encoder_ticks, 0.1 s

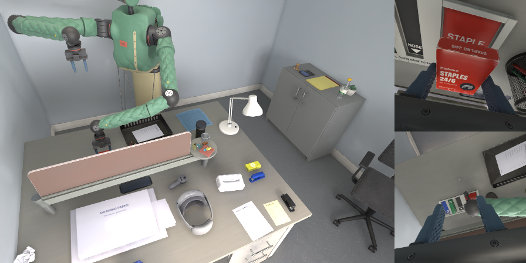R joints 106 39 -87 114 106 -96 44, 665 -79 576, 0 1 -100, -53 85 1, 52. L joints 68 26 -93 84 45 -80 104, 884 96 87, 35 26 -90, -60 80 0, 70. Torso joints 795. Base. Camera 1824 839 1345, -73 -11 -68, -22 97 7
3252,2489,1053,3345,3252,959,2552,52,2826,2344,987,3006,2555,1134,3227,70,795,0,0,2048

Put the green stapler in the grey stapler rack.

3252,2489,1052,3344,3252,959,2551,52,2824,2343,987,3004,2554,1135,3227,65,795,0,0,2048
